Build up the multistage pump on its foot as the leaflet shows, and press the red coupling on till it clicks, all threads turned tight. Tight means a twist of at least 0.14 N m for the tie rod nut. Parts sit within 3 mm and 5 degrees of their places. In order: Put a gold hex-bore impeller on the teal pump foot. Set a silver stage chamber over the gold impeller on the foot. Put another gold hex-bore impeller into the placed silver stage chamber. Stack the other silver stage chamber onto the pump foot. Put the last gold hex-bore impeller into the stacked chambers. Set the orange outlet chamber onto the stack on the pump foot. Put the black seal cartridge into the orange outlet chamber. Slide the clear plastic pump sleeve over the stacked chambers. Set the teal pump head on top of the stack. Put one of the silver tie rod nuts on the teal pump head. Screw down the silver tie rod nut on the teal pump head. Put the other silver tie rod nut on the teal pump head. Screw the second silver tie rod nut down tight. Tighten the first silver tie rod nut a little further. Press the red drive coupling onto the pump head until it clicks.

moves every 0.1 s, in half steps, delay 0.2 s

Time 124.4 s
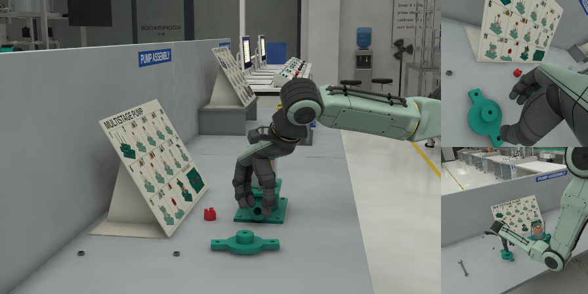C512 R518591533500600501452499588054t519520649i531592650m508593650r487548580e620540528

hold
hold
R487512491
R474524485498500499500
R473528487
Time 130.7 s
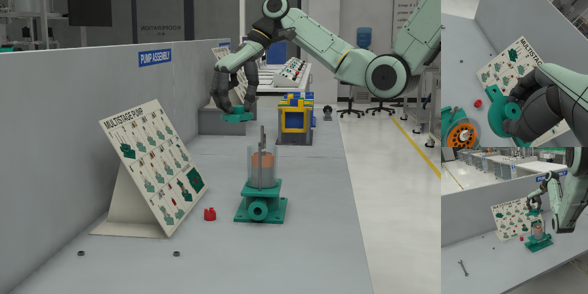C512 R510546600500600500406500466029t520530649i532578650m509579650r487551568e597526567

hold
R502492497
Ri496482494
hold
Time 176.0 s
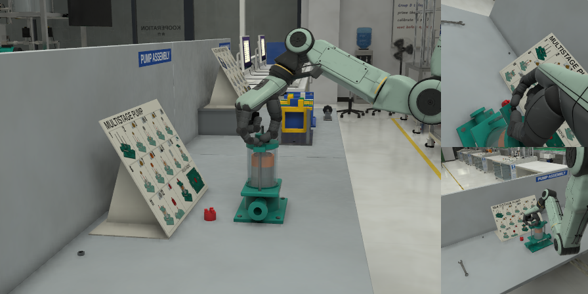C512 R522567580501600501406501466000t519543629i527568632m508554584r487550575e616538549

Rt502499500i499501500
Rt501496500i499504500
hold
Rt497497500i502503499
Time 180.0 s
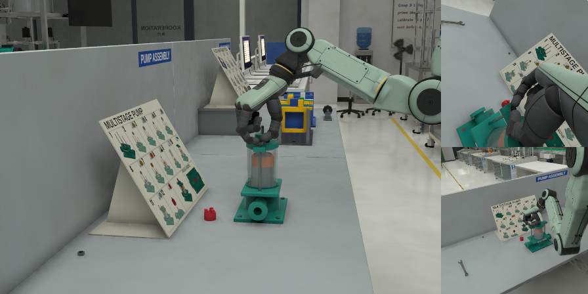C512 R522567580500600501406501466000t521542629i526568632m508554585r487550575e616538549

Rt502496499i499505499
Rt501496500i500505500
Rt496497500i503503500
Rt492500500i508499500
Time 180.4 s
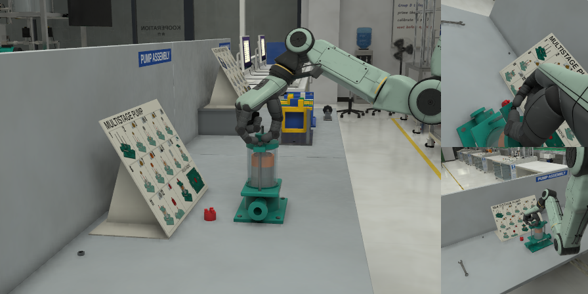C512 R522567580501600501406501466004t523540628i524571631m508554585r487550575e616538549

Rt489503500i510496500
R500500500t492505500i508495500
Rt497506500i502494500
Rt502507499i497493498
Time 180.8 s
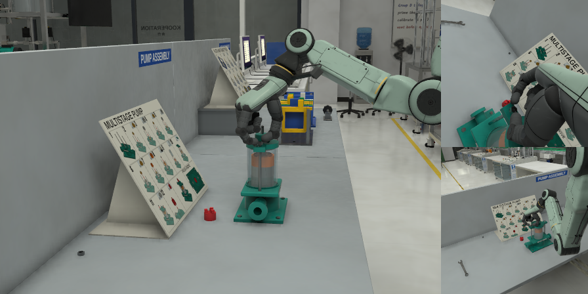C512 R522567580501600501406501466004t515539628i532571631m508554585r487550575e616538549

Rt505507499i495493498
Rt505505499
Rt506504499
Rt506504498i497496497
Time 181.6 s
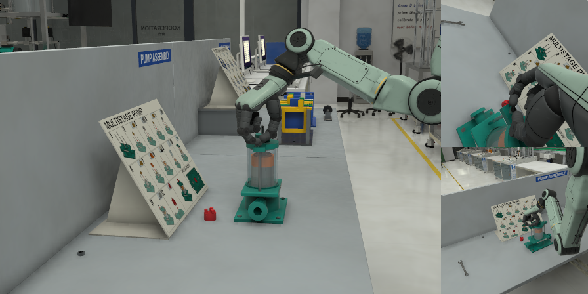C512 R522567580500600501406501466000t516543630i531567632m508554585r487550575e616538549

Ri497495497
Rt505505498
Rt503499500i499500499
Rt502496500i499503499
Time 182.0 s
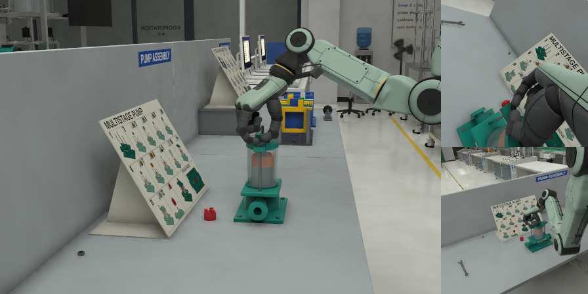C512 R522567580500600501406501466000t521542629i526568632m508554585r487550575e616538549

Ri499505500
Rt498497500i502504500
Rt493499500i506501500
Rt489502500i509497500
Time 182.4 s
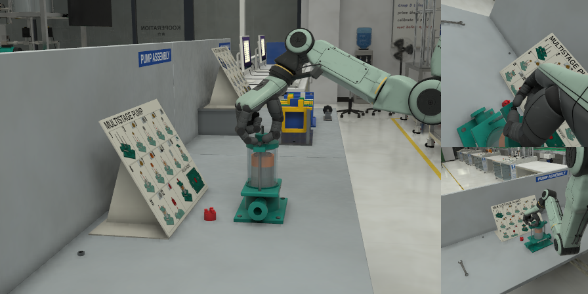C512 R522567580501600501406501466004t523539629i524571631m508554585r487550575e616538549

Rt490504500i509495500
Rt495505499i505495499
Rt501506499i500494499
Rt505507499i496493498
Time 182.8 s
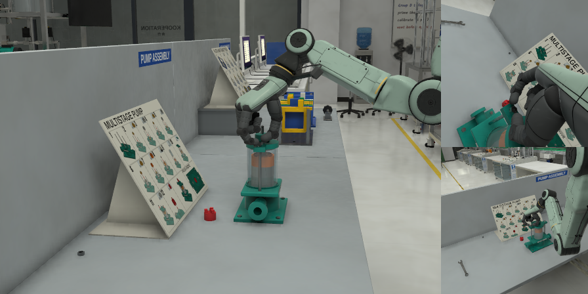C512 R522567580501600501406501466002t513540629i533570632m508554585r487550575e616538549

Rt505507499i495493498
Rt505505499i496496498
Rt506504498
hold
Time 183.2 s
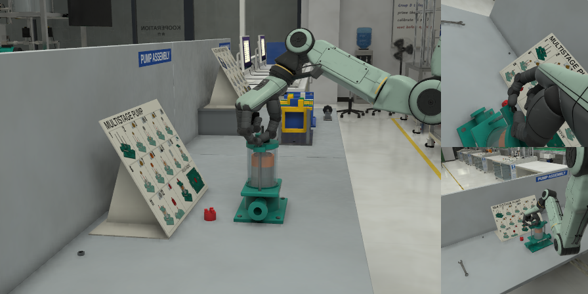C512 R522567580500600501406501466000t513545629i533565632m508554585r487550575e616538549

Rt507504498i497496497
Rt507504497i496496497
Rt507505497i495496497
Rt506505497i496495497
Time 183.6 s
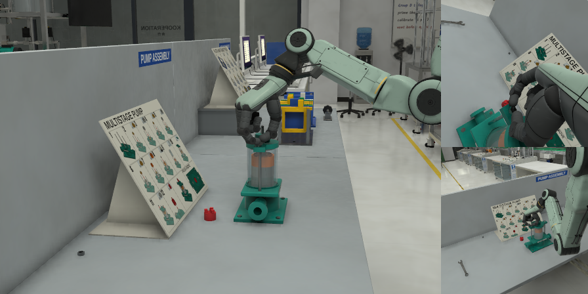C512 R522567580500600501406501466000t517543629i530567632m508554585r487550575e616538549

Rt505505498i498495497
hold
Rt502498499i499502499
Rt502496499i499505499
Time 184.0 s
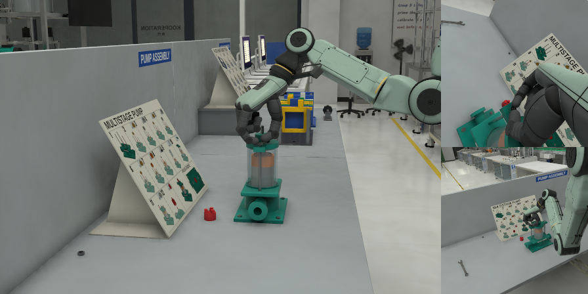C512 R522567580500600501406501466000t521542629i525568632m508554585r487550575e616538549

Rt500496500i500505500
Rt495498500i504502500
R500500500t491501500i509498500
Rt489503500i510496500
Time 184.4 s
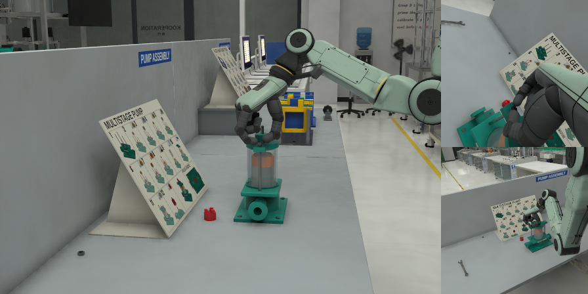C512 R522567580501600501406501466005t523539628i524572631m508554585r487550575e616538549

Rt493504500i507495500
Rt498506500i501495499
Rt503507499i497493498
Rt505508499i495493498
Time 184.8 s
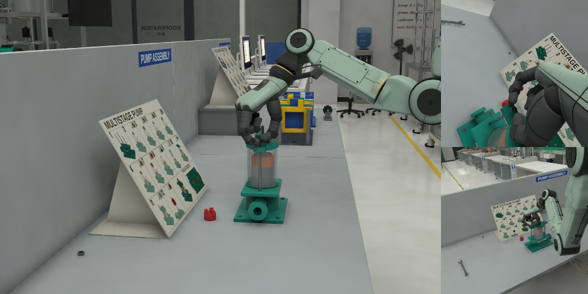C512 R522567580500600501406501466001t512541628i535569631m508554585r487550575e616538549

Rt505505499
Rt506504498
Ri497496498
Rt507504497i496496497
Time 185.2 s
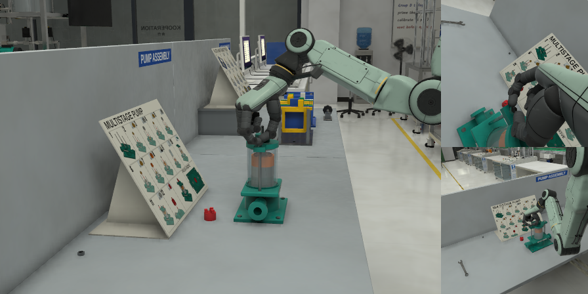C512 R522567580500600501406501466000t513545629i532565632m508554585r487550575e616538549

Rt507504497i495496497
Rt507505497i496496497
Rt507505497i497496497
Ri498495497
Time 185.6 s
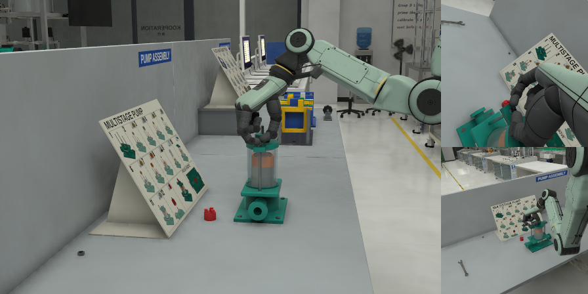C512 R522567580500600501406501466000t517543629i529567632m508554585r487550575e616538549

Rt505505498
Rt502499500i499501499
Rt502496500i499504500
Ri499505500
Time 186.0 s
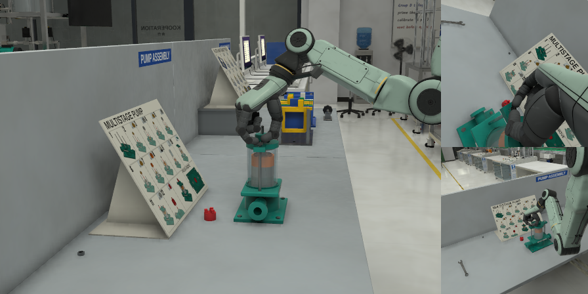C512 R522567580500600501406501466000t522542629i525568632m508554585r487550575e616538549

Rt497497500i502503500
Rt492500500i507500500
Rt489503500i510497500
Rt490504500i509495500
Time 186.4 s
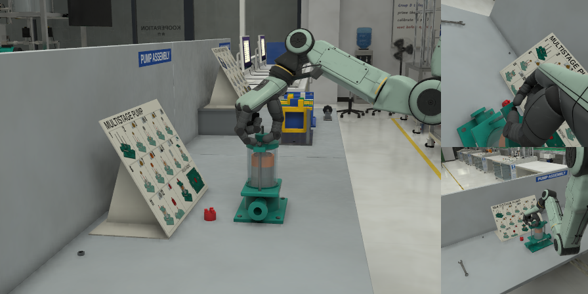C512 R522567580501600501406501466006t522538629i525572631m508554585r487550575e616538549

R500500500t496505499i504495499
Rt502506499i499494498
Rt505508499i495493498
Rt506505499
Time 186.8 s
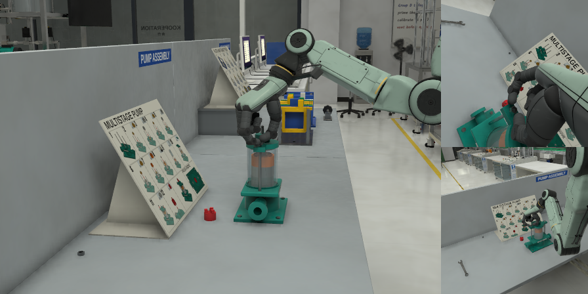C512 R522567580500600501406501466000t511542628i535568631m508554585r487550575e616538549

hold
Rt506504498i497496498
Rt506504498i496496498
Rt507504497i496496497
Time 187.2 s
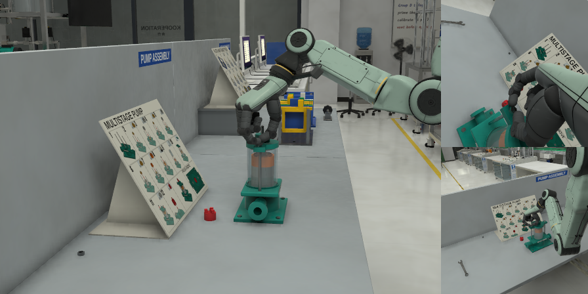C512 R522567580500600501406501466000t514544629i532565632m508554585r487550575e616538549

Rt507504497i496496497
Rt506505497i496496497
Rt506505498
hold
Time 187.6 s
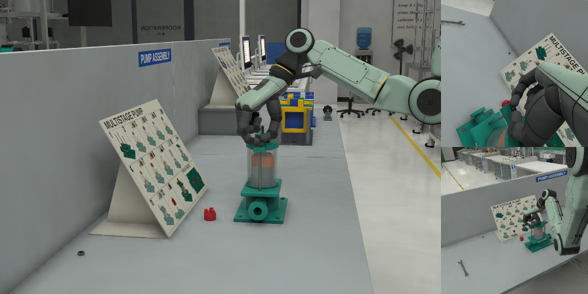C512 R522567580500600501406501466000t519542629i528567632m508554585r487550575e616538549

Rt503500500i499500500
Rt502497500i499503500
Rt501496500i499505500
Rt499496500i501504500
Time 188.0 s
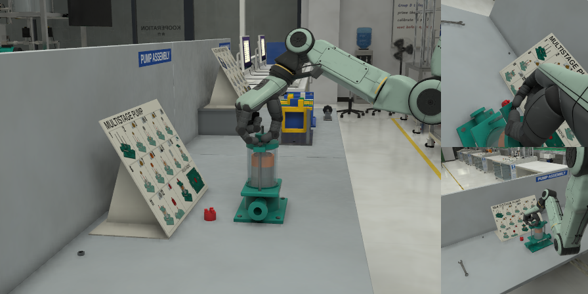C512 R522567580500600501406501466000t522542629i525568632m508554585r487550575e616538549

Rt494499500i505501500
Rt490502500i509498500
Rt489504500i510495500
Rt494505499i506495499
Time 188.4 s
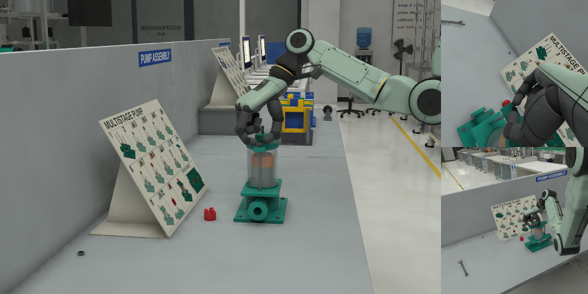C512 R522567580501600501406501466006t521538629i526572632m508554585r487550575e616538549

Rt499506499i500494498
Rt504507499i496493498
Rt505507499i495493498
Rt506504499i497496499
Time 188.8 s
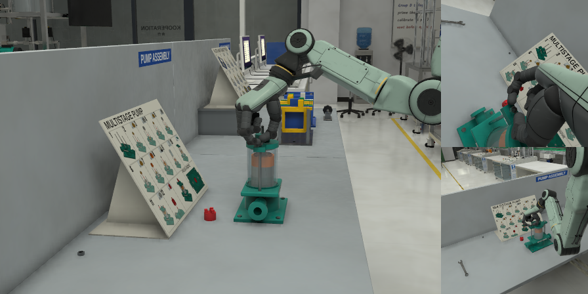C512 R522567580500600501406501466000t512543628i535567631m508554585r487550575e616538549

Ri497496498
Rt507504498i497496497
Rt507504497i496496497
Rt507504497i496496497
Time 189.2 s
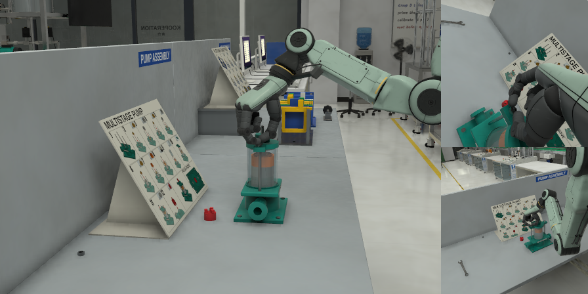C512 R522567580500600501406501466000t514544629i532565632m508554585r487550575e616538549

Rt507504497i496496497
Rt506505497i496495497
Rt506505498i498495497
hold
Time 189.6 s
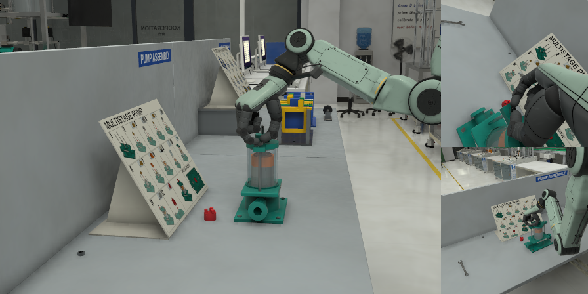C512 R522567580500600501406501466000t519543629i528568632m508554585r487550575e616538549

Rt502498500i500502500
Rt501496500i499505500
Ri500505500
Rt496498500i503503500
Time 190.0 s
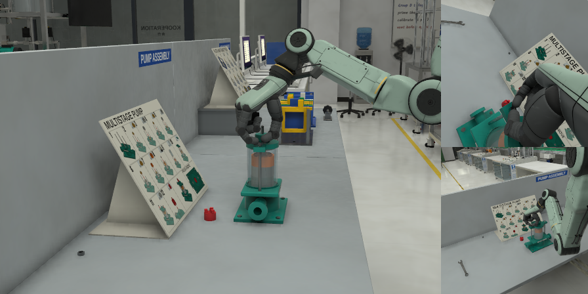C512 R522567580500600501406501466000t523541629i525568632m508554585r487550575e616538549

Rt491500500i507499500
Rt489503500i510496500
R500500500t492505500i508495500
Rt497506499i503494499
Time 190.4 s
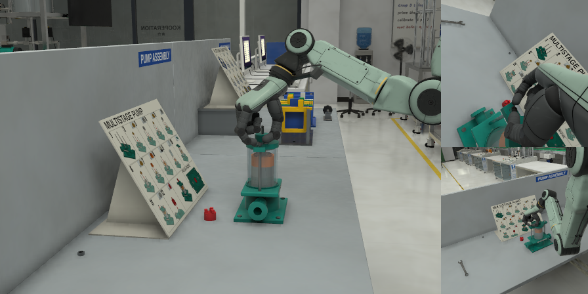C512 R522567580501600501406501466005t517538629i530572632m508554585r487550575e616538549

Rt502507499i497493498
Rt505507498i495493497
Rt505505499i496495498
Rt506504499
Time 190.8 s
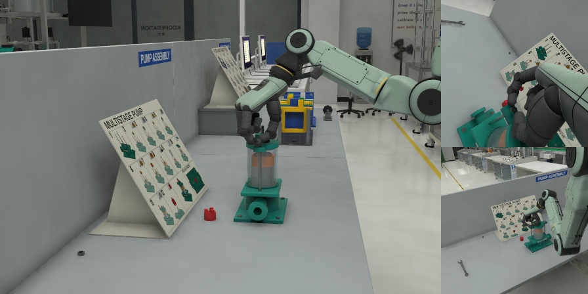C512 R522567580500600501406501466000t512545628i533565631m508554585r487550575e616538549

Rt506504498i497496498
Rt506504497i496496497
Rt507504497i496496497
Rt507504497i496496497
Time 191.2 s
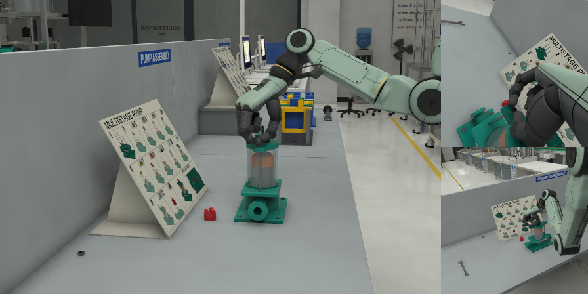C512 R522567580500600501406501466000t515544629i531566632m508554585r487550575e616538549

Rt507505497i496495497
Rt506505498i497495497
Rt505505498
Rt503499500i500500499
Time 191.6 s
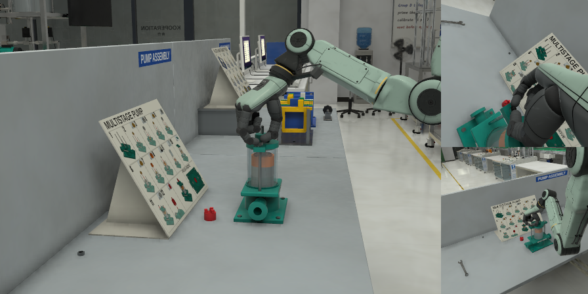C512 R522567580500600501406501466000t520542629i526568632m508554585r487550575e616538549

Rt502496500i500503500
Ri499505500
Rt498497500i502504500
Rt493499500i506501500
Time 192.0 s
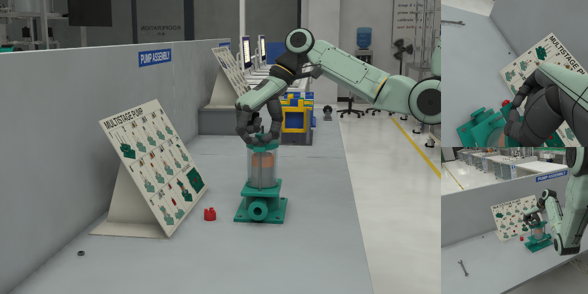C512 R522567580501600501406501466001t523541629i524569631m508554585r487550575e616538549

Rt489502500i509497500
Rt490504500i509495500
Rt495505499i505495499
R500500500t501506499i500494499
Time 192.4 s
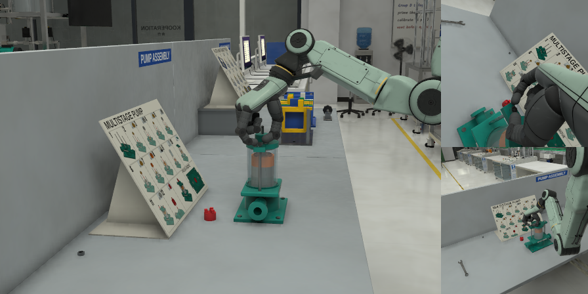C512 R522567580501600501406501466005t517538629i530571632m508554585r487550575e616538549

Rt505508499i496493498
Rt505507499i495493498
Rt505504499i496496498
hold
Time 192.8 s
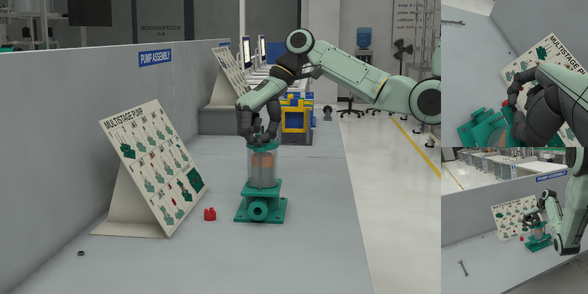C512 R522567580500600501406501466000t513545629i533565631m508554585r487550575e616538549

Rt506504498i496496497
Rt506504497
Rt507504497i496496497
Rt507504497i496496497
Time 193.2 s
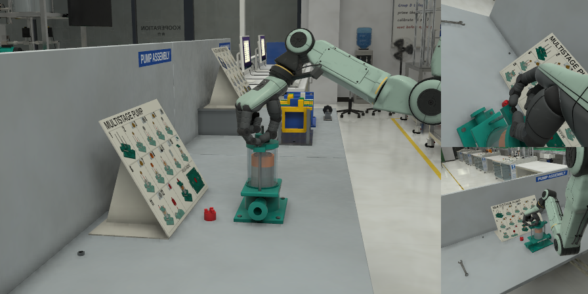C512 R522567580500600501406501466000t516543630i530566632m508554585r487550575e616538549

Rt507505498
hold
Ri500495497
Rt502498499i499502499
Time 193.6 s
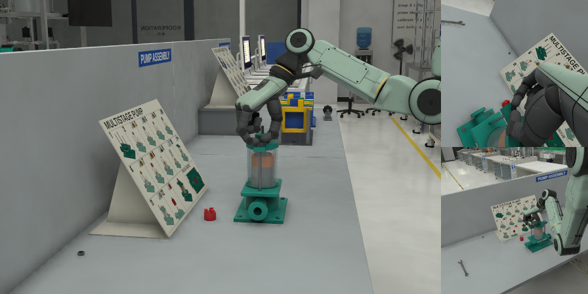C512 R522567580500600501406501466000t521542629i526568632m508554585r487550575e616538549

Rt502496499i499505499
Rt500496500i500505500
Rt495497500i504502500
R500500500t490501500i508498500
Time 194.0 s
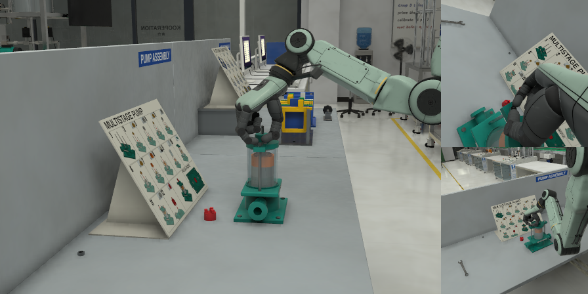C512 R522567580501600501406501466002t524541628i524570631m508554585r487550575e616538549

Rt489504500i510496500
Rt493505500i507495500
Rt498505500i501495500
Rt503507499i496493498
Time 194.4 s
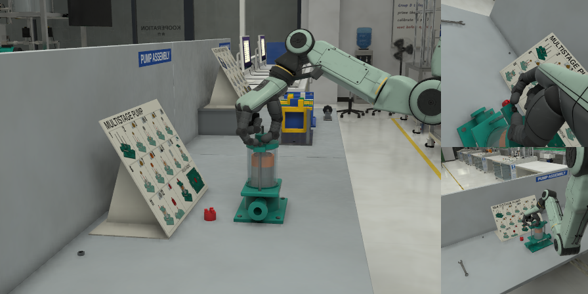C512 R522567580500600501406501466003t514540628i532570631m508554585r487550575e616538549

Rt505507499i495493498
Rt506505499
Rt506504499i497495498
Rt506504498i497496497
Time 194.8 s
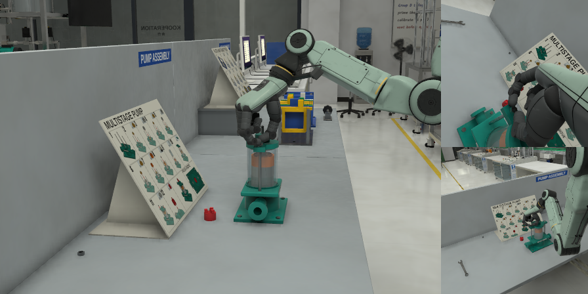C512 R522567580500600501406501466000t513545629i532565632m508554585r487550575e616538549

Rt506504498i496496497
Rt507504497
Rt507504497i496495497
Rt507505497i497495497
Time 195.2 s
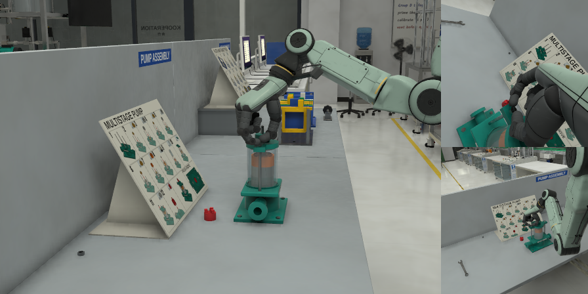C512 R522567580500600501406501466000t516543630i530567632m508554585r487550575e616538549

Ri497495497
Rt505505498
Rt502499500i499501499
Rt502496500i500504499
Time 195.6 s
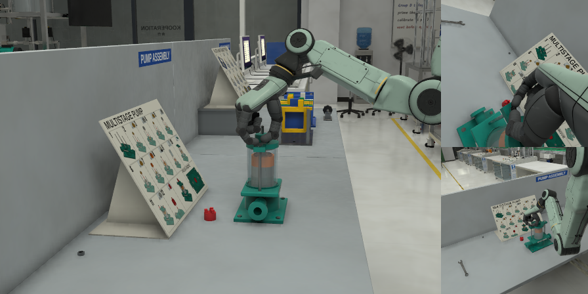C512 R522567580500600501406501466000t521542629i525568632m508554585r487550575e616538549

Ri500505499
Rt497497500i502503500
Rt492499500i507500500
Rt489502500i510496500
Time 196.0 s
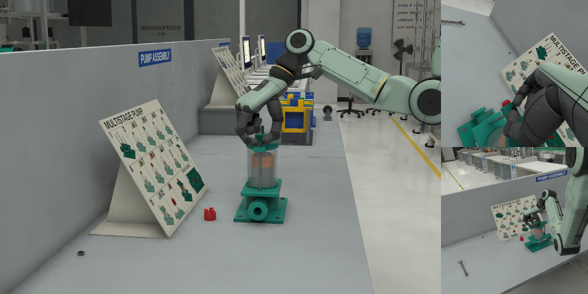C512 R522567580501600501406501466004t524539629i524571631m508554585r487550575e616538549

Rt490504500i509495500
Rt496506499i503495499
Rt502507499i498494499
Rt505508498i495493498
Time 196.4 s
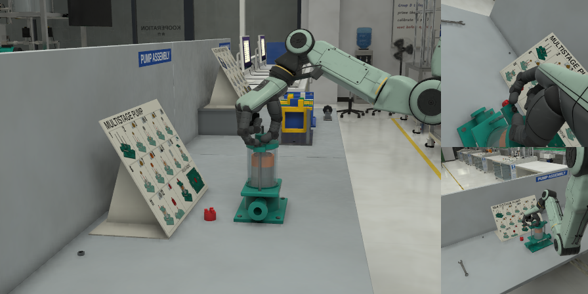C512 R522567580500600501406501466002t512540629i535569631m508554585r487550575e616538549

Rt506505499
hold
Rt506504498i497496498
Rt506504497i496496497
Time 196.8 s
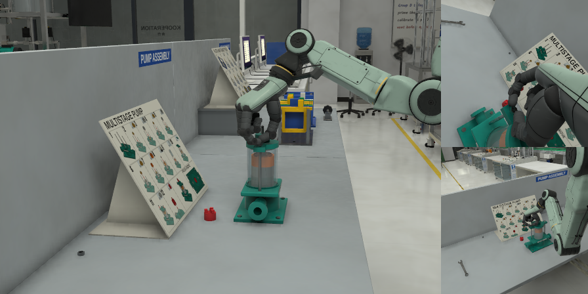C512 R522567580500600501406501466000t513545629i533565631m508554585r487550575e616538549

Rt507504497i496496497
Rt507504497i496496497
Rt506505497i496495497
Rt506505498i497495497
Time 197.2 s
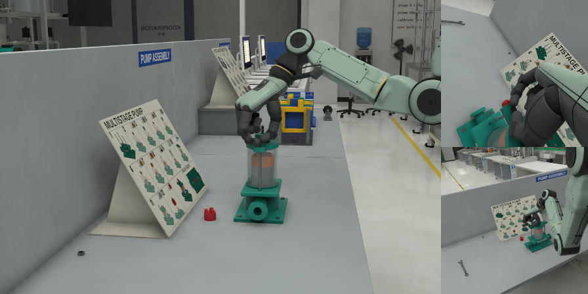C512 R522567580500600501406501466000t517543629i529567632m508554585r487550575e616538549

Rt505505498
Rt503500500i500500499
Rt502497500i500503500
Rt501496500i499505500
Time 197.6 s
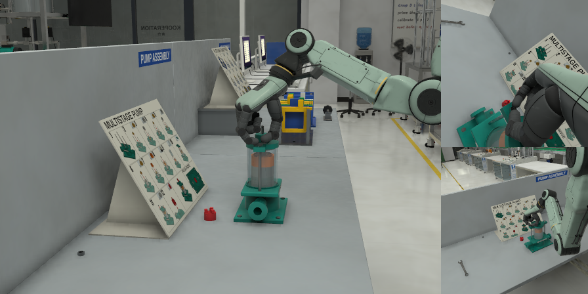C512 R522567580500600501406501466000t522542629i524568632m508554585r487550575e616538549

Rt499496500i501504500
Rt494499500i505501500
Rt490502500i509498500
Rt489504500i509495500
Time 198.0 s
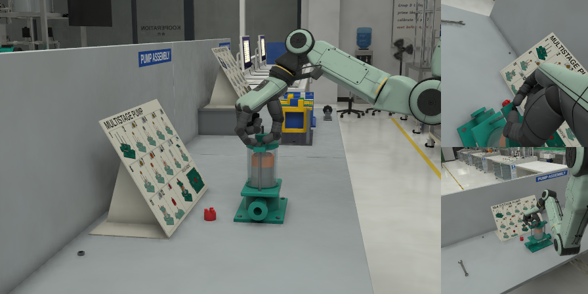C512 R522567580501600501406501466005t523538629i524572632m508554585r487550575e616538549

Rt494505499i506495499
R500500500t499506499i500494499
Rt504507499i496493498
Rt505507499i495493498
